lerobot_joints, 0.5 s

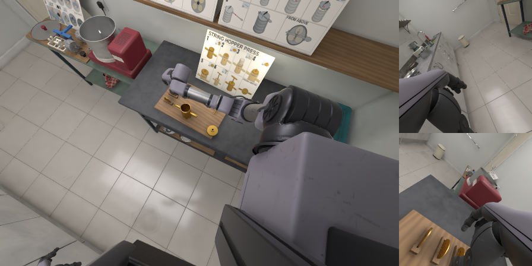R joints 7 27 86 8 -57 17, 519 -502 147, 1 -14 -99, 96 -28 5, 31, tips 15 15 124, 23 78 126, 5 44 74, -11 40 66, -27 38 59. L joints 21 20 75 22 -60 -6, 592 425 151, 0 0 -100, -100 0 0, 96, tips 15 12 123, 26 -105 124, 5 -106 125, -16 -106 122, -40 -102 103. Torso joints 607. Base. Camera 178 -49 892, 11 -29 -95, -94 -34 0
{"right_j1.pos": 7.0, "right_j2.pos": 26.5, "right_j3.pos": 85.6, "right_j4.pos": 8.0, "right_j5.pos": -56.8, "right_j6.pos": 17.2, "right_grip.pos": 33, "right_thumb_x.pos": 15.1, "right_thumb_y.pos": 14.7, "right_thumb_z.pos": 124.5, "right_index_x.pos": 23.3, "right_index_y.pos": 78.1, "right_index_z.pos": 125.7, "right_middle_x.pos": 5.0, "right_middle_y.pos": 43.7, "right_middle_z.pos": 74.3, "right_ring_x.pos": -11.3, "right_ring_y.pos": 39.9, "right_ring_z.pos": 66.0, "right_little_x.pos": -27.0, "right_little_y.pos": 37.5, "right_little_z.pos": 59.3, "left_j1.pos": 21.2, "left_j2.pos": 20.0, "left_j3.pos": 75.3, "left_j4.pos": 22.2, "left_j5.pos": -60.5, "left_j6.pos": -5.7, "left_grip.pos": 100, "left_thumb_x.pos": 15.0, "left_thumb_y.pos": 12.0, "left_thumb_z.pos": 123.1, "left_index_x.pos": 25.9, "left_index_y.pos": -105.4, "left_index_z.pos": 124.4, "left_middle_x.pos": 5.0, "left_middle_y.pos": -106.2, "left_middle_z.pos": 125.3, "left_ring_x.pos": -16.1, "left_ring_y.pos": -106.3, "left_ring_z.pos": 121.7, "left_little_x.pos": -39.7, "left_little_y.pos": -102.0, "left_little_z.pos": 103.2, "t1.pos": 607.3, "forward.pos": 0.0, "left.pos": 0.0, "turn_left.pos": 0.0}

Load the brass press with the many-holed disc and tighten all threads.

{"right_j1.pos": 12.5, "right_j2.pos": 30.3, "right_j3.pos": 71.2, "right_j4.pos": 30.3, "right_j5.pos": -48.8, "right_j6.pos": 10.3, "right_grip.pos": 42, "right_thumb_x.pos": 15.1, "right_thumb_y.pos": 8.4, "right_thumb_z.pos": 124.4, "right_index_x.pos": 24.1, "right_index_y.pos": 84.3, "right_index_z.pos": 125.6, "right_middle_x.pos": 5.0, "right_middle_y.pos": 43.7, "right_middle_z.pos": 74.4, "right_ring_x.pos": -11.5, "right_ring_y.pos": 39.9, "right_ring_z.pos": 66.2, "right_little_x.pos": -27.2, "right_little_y.pos": 37.9, "right_little_z.pos": 59.4, "left_j1.pos": 21.1, "left_j2.pos": 20.1, "left_j3.pos": 75.4, "left_j4.pos": 22.3, "left_j5.pos": -60.5, "left_j6.pos": -5.7, "left_grip.pos": 100, "left_thumb_x.pos": 15.0, "left_thumb_y.pos": 11.9, "left_thumb_z.pos": 123.1, "left_index_x.pos": 25.9, "left_index_y.pos": -105.4, "left_index_z.pos": 124.4, "left_middle_x.pos": 5.0, "left_middle_y.pos": -106.2, "left_middle_z.pos": 125.3, "left_ring_x.pos": -16.1, "left_ring_y.pos": -106.3, "left_ring_z.pos": 121.7, "left_little_x.pos": -39.7, "left_little_y.pos": -102.0, "left_little_z.pos": 103.2, "t1.pos": 607.2, "forward.pos": 0.0, "left.pos": 0.1, "turn_left.pos": 0.0}
